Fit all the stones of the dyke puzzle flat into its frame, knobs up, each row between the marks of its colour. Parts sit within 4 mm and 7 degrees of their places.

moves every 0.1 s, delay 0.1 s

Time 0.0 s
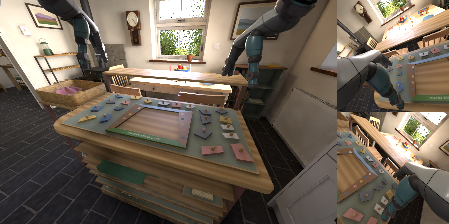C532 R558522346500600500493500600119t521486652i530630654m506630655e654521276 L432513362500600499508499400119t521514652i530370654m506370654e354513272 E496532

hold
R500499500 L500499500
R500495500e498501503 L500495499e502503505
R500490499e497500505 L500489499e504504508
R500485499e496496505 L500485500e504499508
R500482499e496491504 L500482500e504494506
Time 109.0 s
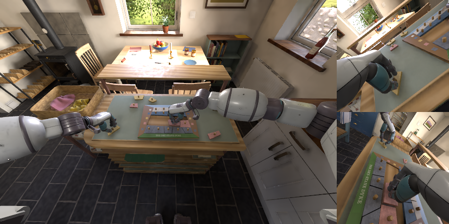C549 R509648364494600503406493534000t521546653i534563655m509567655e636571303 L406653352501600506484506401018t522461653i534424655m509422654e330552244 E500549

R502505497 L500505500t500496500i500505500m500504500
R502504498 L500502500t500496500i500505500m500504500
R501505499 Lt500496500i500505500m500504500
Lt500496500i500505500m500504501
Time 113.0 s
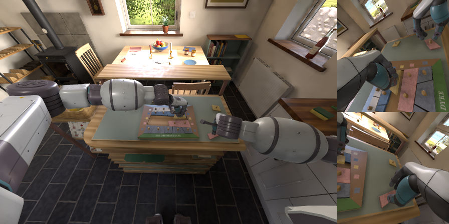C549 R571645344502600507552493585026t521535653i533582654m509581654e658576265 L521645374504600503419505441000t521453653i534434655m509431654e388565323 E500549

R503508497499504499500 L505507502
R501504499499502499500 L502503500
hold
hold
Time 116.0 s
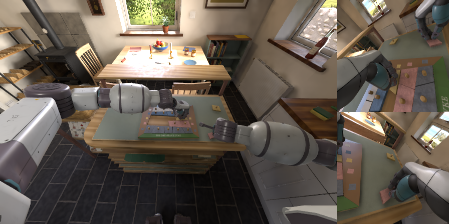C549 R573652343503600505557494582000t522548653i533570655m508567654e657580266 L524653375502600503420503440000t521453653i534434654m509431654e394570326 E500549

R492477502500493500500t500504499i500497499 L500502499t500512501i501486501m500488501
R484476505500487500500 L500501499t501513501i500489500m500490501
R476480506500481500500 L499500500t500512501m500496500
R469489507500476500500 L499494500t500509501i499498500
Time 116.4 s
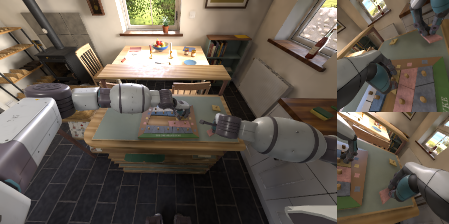C549 R568643344503600506545494589000t522548653i534570655m509567655e658577266 L524653375502600503420503440023t521463653i534420655m509419655e394570326 E500549

R466496508500473501500e500494507 L499487500t500507501
R465500508500471501500t500505498m500498498 L496480501t501501500
R465500509500470501500t500507498i499497499m500497498 L490479504500499500500t500497500
R464500509500470501500 L480484508500498500500t500496500e485485495
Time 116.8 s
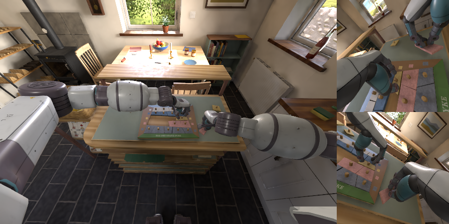C549 R554641346501600506508494599000t522548653i534570655m509567654e658575269 L523647375502600503420504440030t521469653i534419655m509419654e393567325 E500549

R463500509500471501500 L470495510500497500500e480489490
R463501508499471502500 L462501514500496500500t500498500
R464501509499470502500 L457501516500496500500
R464501509500470501500 L455501516500496500500
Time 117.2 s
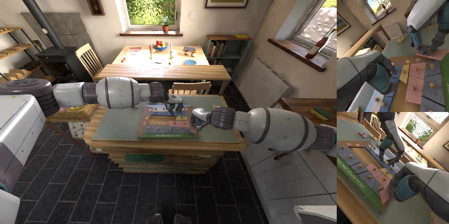C549 R539641350498600506466494594000t522549653i534570655m509567654e655574274 L510645380502600504423504436027t521466653i534419655m509419654e385563322 E500549

R464500509500471501500e488494524 L456500516500496499500e474492483
R464501508500471502500e486491528 L456500516500495499500e476491484
R464501509500470502500 L456499517500495500500
R464502509499470501500 L456501516500496500500
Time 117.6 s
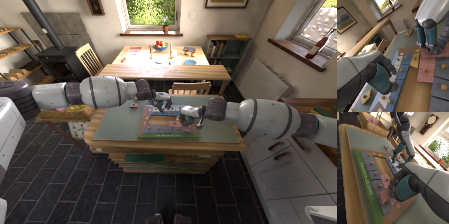C549 R524641354495600505431493572000t522549653i534570655m509567654e650572284 L491644387503600504427505432026t522465653i534419655m509419654e374560315 E500549

R463499510499471501500 L456500517500496500500
R463499510500471501500 L455500517500495500500
R464501509500471501500 L455501516500495500500e483493485
R464501508499470501500 L455500517500496499500e484492485
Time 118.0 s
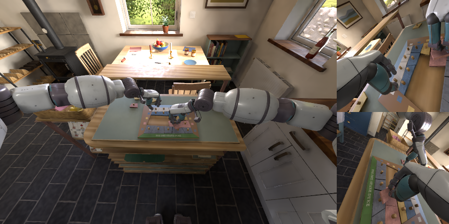C549 R508641357493600503407493537000t522549653i534570655m509567654e640569299 L472645394503600504432505427026t522465653i534419655m509419654e365558308 E500549

R464500509499470500500 L456499517500496499500e485493486
R464500509500471500500 L456500516500495500500e486495486
R463500509500471500500 L456502516500495500500e487497487
R463499509500471500500 L455500517501495500500e488497487
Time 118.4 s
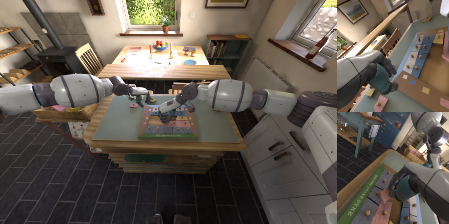C549 R493641360493600500400493495000t522549653i534570655m509567654e625569313 L454645400503600504437505423026t522465653i534419655m509419654e359555302 E500549

R464501508500471500500 L456501516500496500500e490498489
R468504508500474500500 L459503514500496500500e492499491
R472507507500477500500 L466507513500497500500
R481509505500484500500 L477509509501497500500
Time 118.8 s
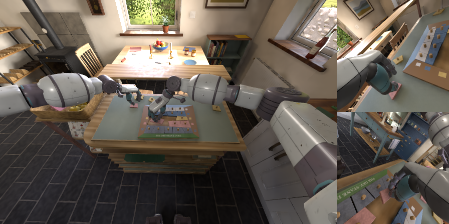C549 R479642364493600497410492457000t522549653i534570655m509567654e604574325 L436645407504600504441506419026t522465653i534419655m509419654e355554297 E500549

R489509502501491500500 L486508505
R496507501501496500500 L494506502
R498503500t500505499 L498502501
hold
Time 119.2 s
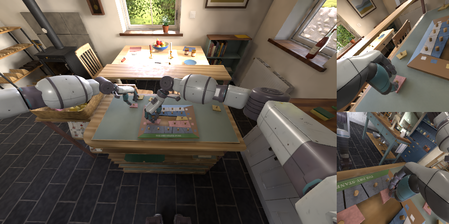C549 R474645364493600497416492446000t522549653i534570655m509567654e594577328 L431648409504600505443506418026t522465653i534419655m509419654e354556295 E500549

hold
hold
hold
hold
R500503500500499498500 L500505500t500498500i500502500m500501500
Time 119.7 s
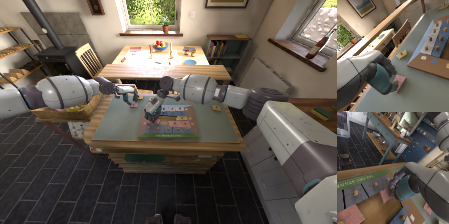C549 R474645365493600497416493446000t522548654i534570655m509567654e594577328 L430649409504600505443506418026t522465653i534419655m509419654e354556295 E500549

R500507500500499496500 L499510501t500495500i500506500m500505500
R500510500500499496500 L498513500t500495500
R500510500 L499512500t500495500i500506500m500505500
R498507498 L500509500t500495500i500506500m500505500
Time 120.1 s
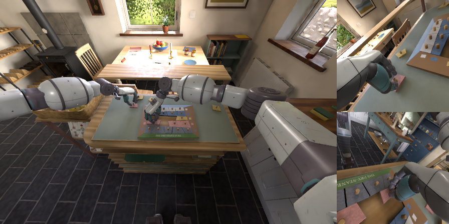C549 R474648365497600497417496445000t522548654i534570655m509567654e591577329 L430652409504600505443506418019t522462653i534423655m509422654e354558296 E500549

R498504497 L501505500t500496500i500506500m500505500
R499503498 Lt500495500i500506500m500505500
R500504499 L500501500t500495500i500506500m500505500
R500504500 Lt500495500i500506500m500505500
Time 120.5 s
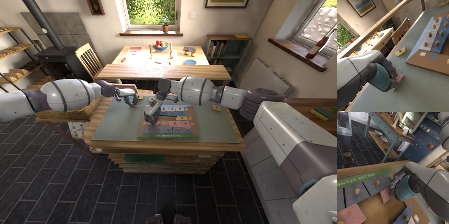C549 R474650364497600497417496445000t522548654i534570655m509567654e591578329 L430654409504600505443506418007t522457653i534430655m509428654e355559296 E500549

Lt499500500m500502500
R500502501 Lt500497499i499502499m500501499
Rt500506498 Lt500493497i499503498m499502498
Rt500507498m500497499 Li499502498
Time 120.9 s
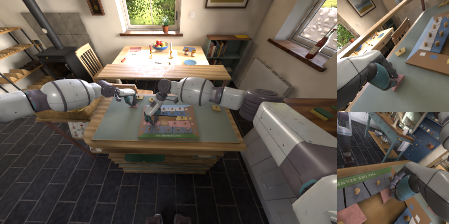C549 R474651364497600497417496445000t522548654i534570655m509566654e590578329 L430654409503600505443506418002t522455654i534434655m509431655e355559296 E500549

Lt500493498i499504499m500504499
Lm500504499
hold
R500502500t500503499i500498500m500499500 L500497501
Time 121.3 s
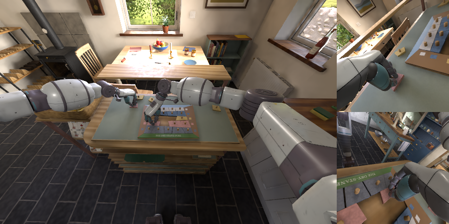C549 R474651364497600497417496445000t522549654i534570655m509566654e590578329 L430654409503600505443506418000t522453653i534434655m509431654e355559296 E500549

Rt500499500i500499500m500501500 L500492500
R500503500i500501500 L501484499e498490499
Rt500499500m500501500 L503478498
R500502500t500499500i500502500m500502500 L508476495
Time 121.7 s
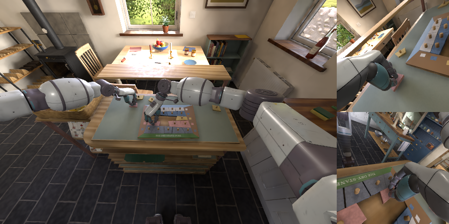C549 R474651364497600497417496445000t522548653i534571655m509566654e590578329 L430652409503600505443506418000t521453653i533435655m509431654e354558296 E500549

Rt500498500m500502500 L514483489499500500500
R500497500t500494500i499505499m500507500 L520487486
R500491500t499489500i499508499m500512500 L523493484
R504483502500501500500t499486499i500510499m500516500 L525498482
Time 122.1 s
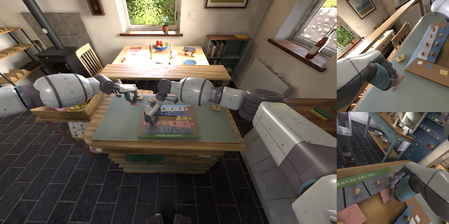C549 R474651364498600497417496445005t522546653i534573655m509569654e590578329 L435644405503600505443506418000t521453653i533435655m509431654e353554295 E500549

R510477504500502500500t500491500m500509501e513486500 L525500482
R521481507500504501500t500496500i500502501e522487496 L525500482e502500502
R535491511500507501500e531492490 L526500482e502500502
R549498515500509500500t500501500m500499500e539496483 L526500482
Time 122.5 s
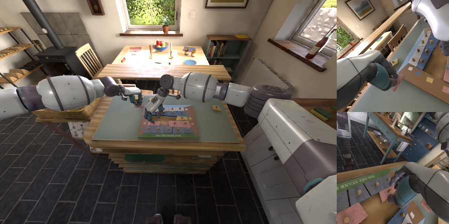C549 R478643366497600498415496447028t521534653i534583654m509582655e596574329 L446643398503600505443506418000t521453653i533435655m509431654e353555295 E500549

R559500518500511500500i500499500e544497479 L526501481
R563500519500512501500e545496477 L525500482
R563500520500513501500e543495475 L525500482
R563500520500513500500e539495475 L525500482
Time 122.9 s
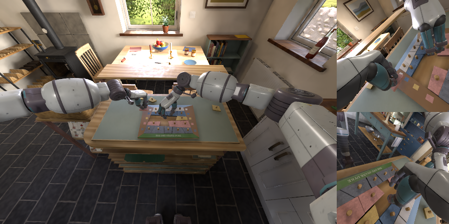C549 R501642373496600498408496461027t521534653i533581655m509582655e613572320 L456643390503600505443506418000t521453653i533435655m509431654e354556296 E500549

R563500520500512500500e535495476 L525500481
R563502519500512500500e532495476 L525501481
R563501520500512500500e529494476 L525500482
R563500520500513500500e526494477 L525500482
